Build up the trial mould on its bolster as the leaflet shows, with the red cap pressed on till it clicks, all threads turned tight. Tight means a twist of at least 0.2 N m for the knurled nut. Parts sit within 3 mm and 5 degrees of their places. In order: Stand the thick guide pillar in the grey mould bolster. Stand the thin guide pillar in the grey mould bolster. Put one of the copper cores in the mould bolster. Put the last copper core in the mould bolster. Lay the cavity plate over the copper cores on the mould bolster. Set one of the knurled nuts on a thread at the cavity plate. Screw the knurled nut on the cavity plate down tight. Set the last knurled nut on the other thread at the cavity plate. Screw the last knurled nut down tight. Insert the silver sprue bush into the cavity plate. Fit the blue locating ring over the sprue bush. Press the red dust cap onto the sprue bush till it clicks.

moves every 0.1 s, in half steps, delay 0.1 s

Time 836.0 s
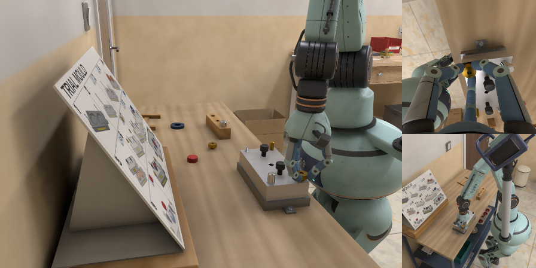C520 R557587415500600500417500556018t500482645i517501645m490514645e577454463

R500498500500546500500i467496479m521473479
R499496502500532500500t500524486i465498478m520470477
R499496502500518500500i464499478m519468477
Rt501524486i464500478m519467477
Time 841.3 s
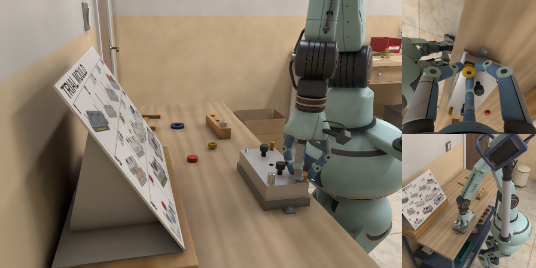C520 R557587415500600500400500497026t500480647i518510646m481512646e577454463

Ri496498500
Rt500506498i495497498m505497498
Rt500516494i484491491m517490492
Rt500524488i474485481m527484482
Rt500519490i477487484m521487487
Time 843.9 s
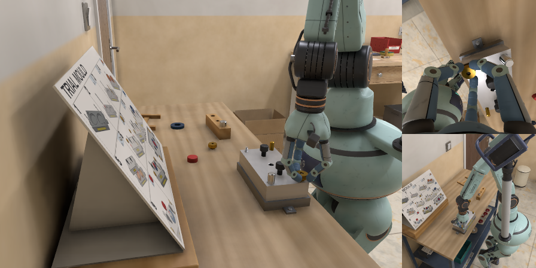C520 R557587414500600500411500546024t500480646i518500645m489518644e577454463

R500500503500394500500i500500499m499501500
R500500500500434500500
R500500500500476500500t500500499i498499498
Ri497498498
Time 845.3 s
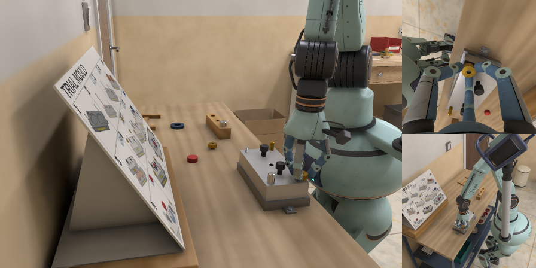C520 R557587415500600500400500497020t500481646i516509646m485509647e577454463

R500500500500518500500t500520490i477487485m525486483
R500498500500538500500t500522488i475485482m527484480
R500498497500552500500t500524486i471484479m528482478
R500498497500560500500t500525485i468485477m528480476
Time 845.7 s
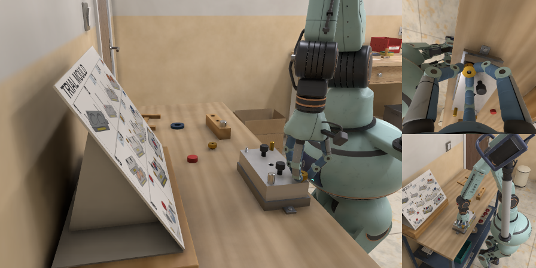C520 R557587415500600500401500516019t500481646i517507645m488510646e577454463

R500498497500562500500m527479477
R500498500500562500500t500522488i470491481m524478480
R500498500499560502500t500518491i474497486m518478484
R500498500499556502500t500520489i469497483m519474481
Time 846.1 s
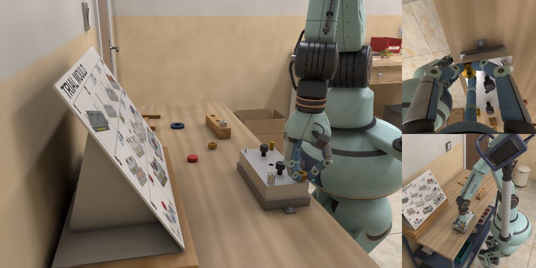C520 R557587415500600500419500558019t500483645i518502645m491515645e577454462

R497498500500542500500t500523488i466498480m520471479
R497498500500528500500t500524486i464498478m520468476
R499498502500516500500i464500479m519467476
Rt501524486i464501479m518466476
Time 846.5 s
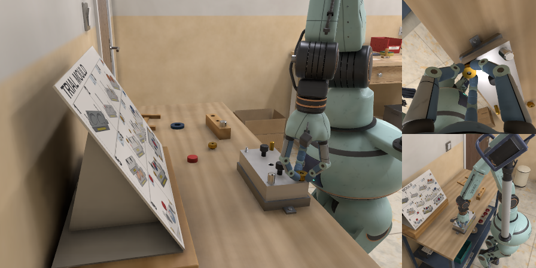C520 R557587414500600500437500578019t500483645i518501644m493516645e577454462

Rt501525486i463502479m517465477
hold
Rt501519490i471501485m515471483
R502498504500500500500t500507497i492499496m507491495
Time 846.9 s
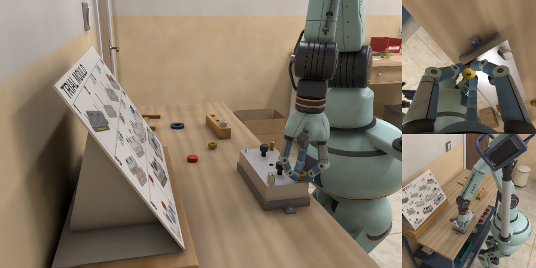C520 R557587414500600500438500579018t500482645i516502644m492516645e577454462

Rt500499500i504498501m501501500
Rt500497500i506499501m499502500
R503498503500498500500t500496500i506500500m496502500
Rt500489500i511506500m485504500
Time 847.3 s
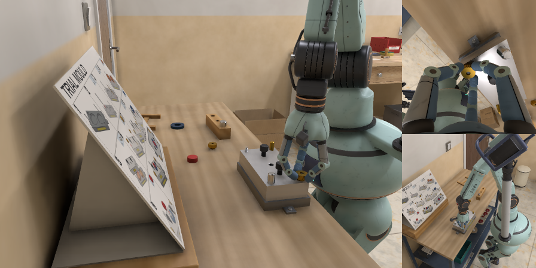C520 R557587415500600500439500579024t500479646i518505645m491518645e577454463

R500496500500498500500t500489500i510509501m484500501
R499476502t500494500i506509501m487498501
R495454509499496502500i501506501m494497501
R480442533492490504500t500501501i499503501
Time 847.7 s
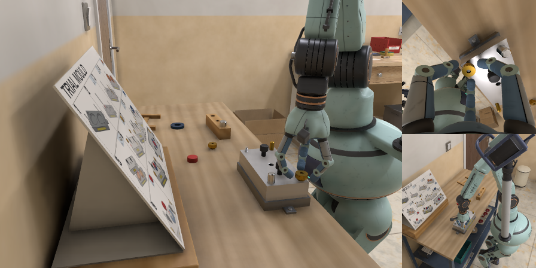C520 R557583415500600499438500578045t500469646i527513646m475517646e580452468

R466442560485484506500
R453460578484480510500m499499500
R447480589486476514500
R444496589494472513500
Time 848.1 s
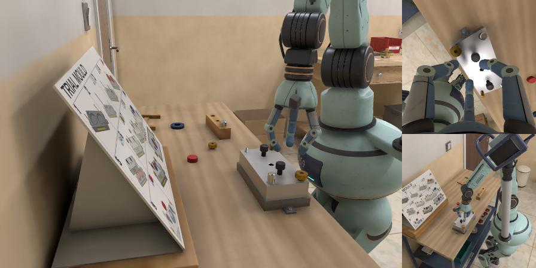C520 R548573428495599488428505569045t500470647i527515647m474516647e590447485

R442506592503470513500
R443514591509470510500
R442518592515470510500
R442520589515470510500
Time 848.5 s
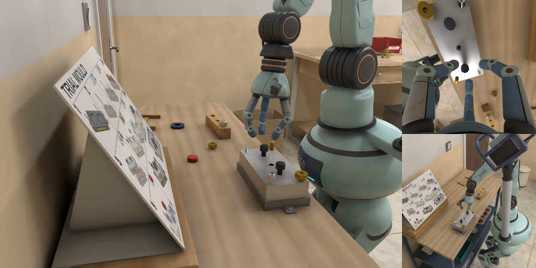C520 R536574448490599488414497551045t500470647i526515647m474515646e591447487

R442522589514470511500
R442524592515470510500
R443526588516470506500
R442530589517472496500
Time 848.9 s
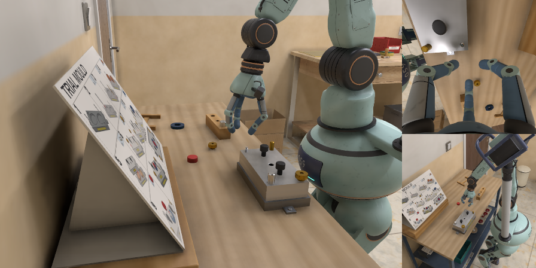C520 R523579468485599494405487530045t500470647i526515647m474515646e583448485

R441532586513476487500
R444540583510478482500
R447548576505480481500
R465552552503486487500
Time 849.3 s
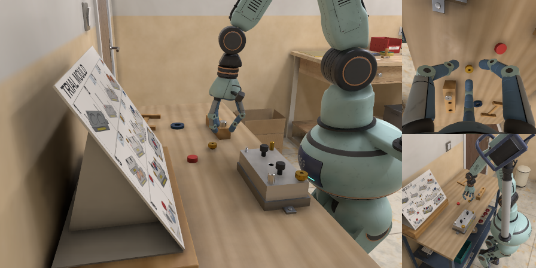C520 R512587487495600499401496511045t500470647i526515647m474515646e564455487

R483550527502492494500
R495530509
R499512502
hold
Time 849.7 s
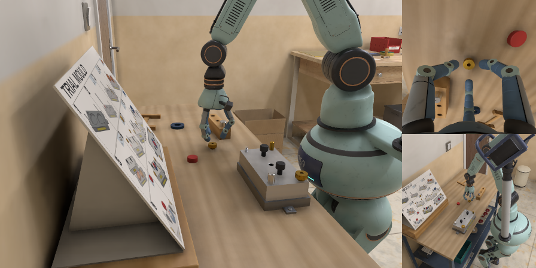C520 R508595492500600500400500506045t500470647i526515647m474515646e556459489

hold
R500510500t500506500i495498500m504498500
R502518501
R502526501t500506500i495498500m504498500
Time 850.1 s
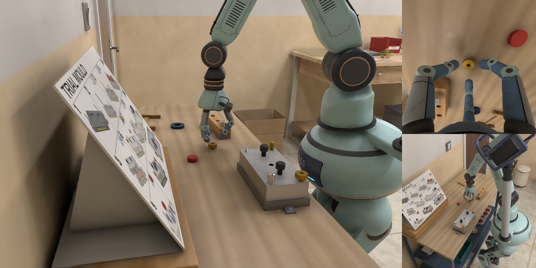C520 R508596492500600500400500506040t500473647i525514647m475515647e555460489

R499528502t500506500i496497500m504497500
R499524502t500506500i496497500m504497500
R500516500t500506500i496497500m504498500
R500508500t500506500i495497500m504498500
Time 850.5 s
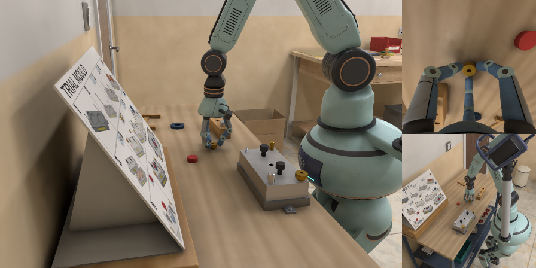C520 R508602493500600500400500506028t500480647i519511647m480511647e551462489

Rt500506500i495497500m504498500
Rt500500499i500500499m504498500
Rt500505497i494496497m505497498
Rt500514493i484490491m514491492
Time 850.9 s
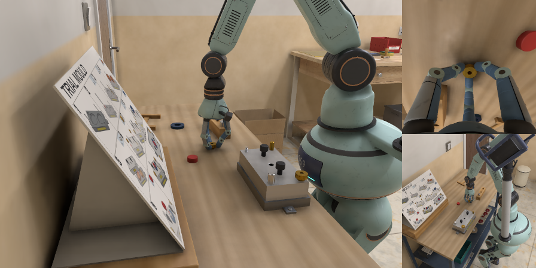C520 R508602493500600500400500506023t500482647i518511647m482510647e551463489

Rt500518492i479488489m518489489
hold
Rt500516492i481488489
R501496498500498500500
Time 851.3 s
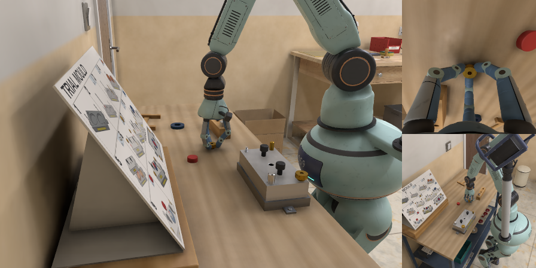C520 R508602493500600500400500506020t500484647i516510646m484510646e551463489

R504474495500492503500i482487489
R507448488501482508500
R521432468503464521500
R536432447506448531500t500517492i480486488m519489489
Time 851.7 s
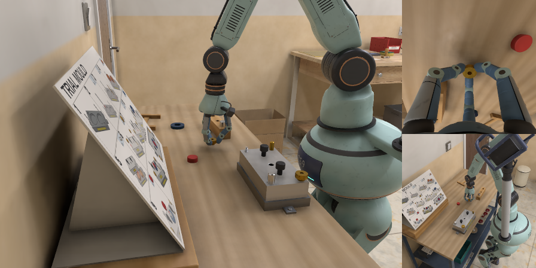C520 R509594490494600500400494495020t500484647i516510646m484510646e562456487

R543442432505438522500t500519490i478485486m521487487
R546454426505432507500t500521489i476484484m523486485
R544466422505430494500t500522488i475483483m524485484
R546472416506428487500
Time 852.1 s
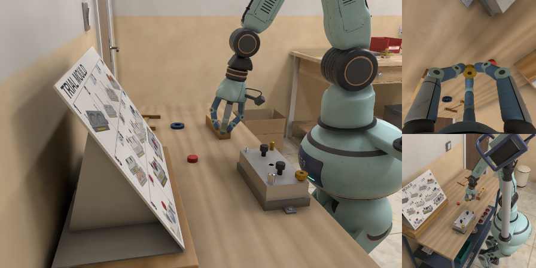C520 R518582475482598498415483449019t500484647i516510646m484510646e581449485

R548476410507432480500
R548484410510440475500
R536506434508458481500
R520526460503476490500
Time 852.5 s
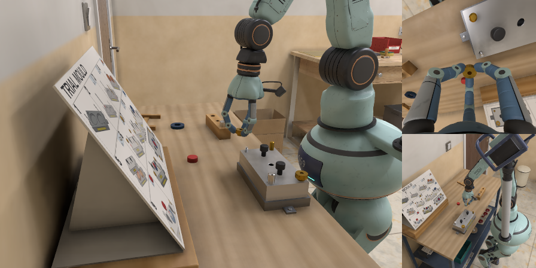C520 R529578457497600500447498415019t500484647i516510646m484510646e581449482

R510522482
Rt500519489i478484485m520486486
R500500500498500499500t500517491i480486488m518487489
R500500500t500516492i482487489m515488490
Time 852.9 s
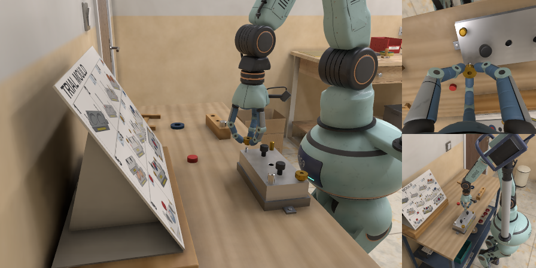C520 R531582453499600500453500412019t500484647i516510646m485510646e578450480

hold
hold
R497506500501500496500
R493512499501500493500
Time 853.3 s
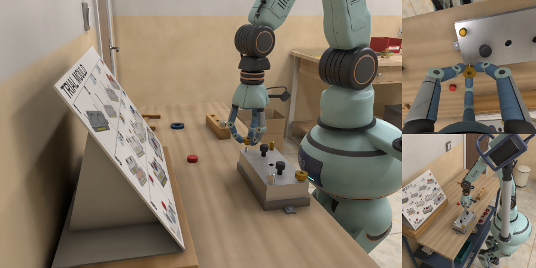C520 R531582453500600500453500412020t500484647i516510646m484510646e577450480

R494514498
R498512499
R502512501
R500514500
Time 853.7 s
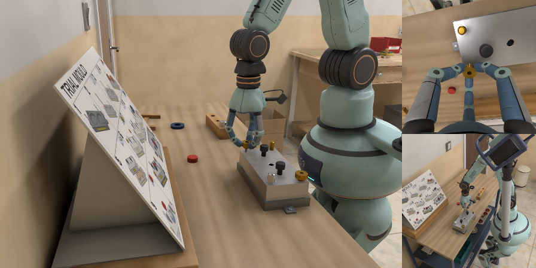C520 R530585453503600500453502412020t500484647i516510646m484510646e574452478

R500510500
Rt500517491i481486488m518488489
Rt500519490i479484486m520487488
Rt500521488i476483483m522485485
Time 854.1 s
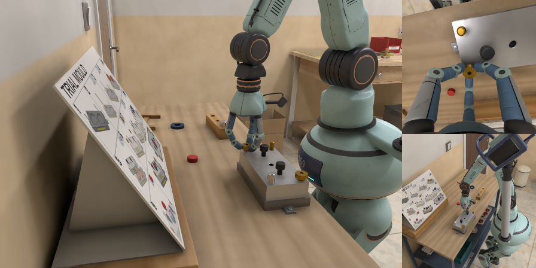C520 R530586453503600500453501412020t500484647i516510646m484510646e573452478

R499502502500506500500t500522488i475482482m523484484
R499502502498536499500
R500502500498570499500m523484485
R502502501500596500500
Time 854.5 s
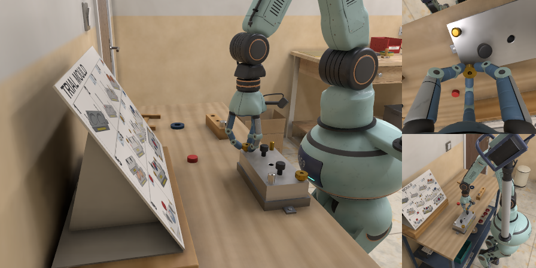C520 R530586453503600499431501428019t500484646i517509646m485510645e573452478

R503500500500606500500
R501502498500604500500
R501502498500588500500
R501500498500552500500
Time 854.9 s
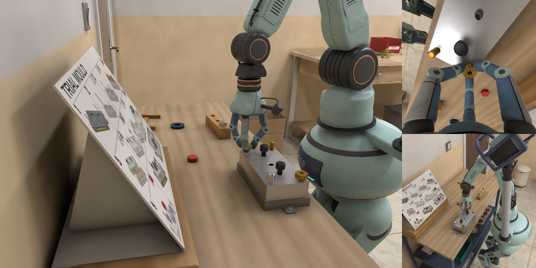C520 R531586453502600497400502492019t500484646i517508646m485510645e573452478

Ri474484482m521483485
hold
Rt501520489i476485484m519484487
Rt500513494i484490491m512489493
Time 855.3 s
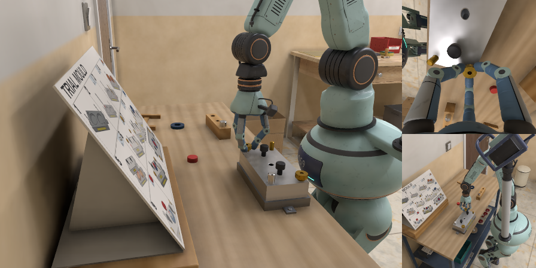C520 R531586453502600497400502500019t500484646i517509646m484510645e574452478

R500500500t500505498i494496498m505496498
R500496500t500499500i501500500m500501500
R500488500502500501500t500497500i503501500m498502500
R498480499505500504500t500496499i504502499m496502499
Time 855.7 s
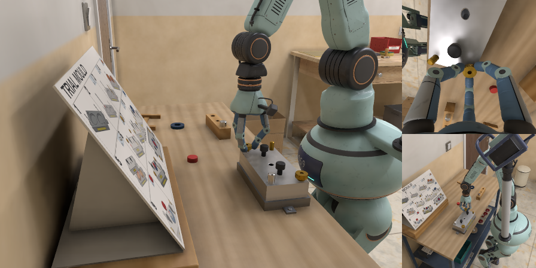C520 R531585453501600498400501500024t500481647i519510647m483511646e575451479

R498480499t500493499i504503499m494502500
R498486499502500501500i502502500m497501501
Rt500497500
hold
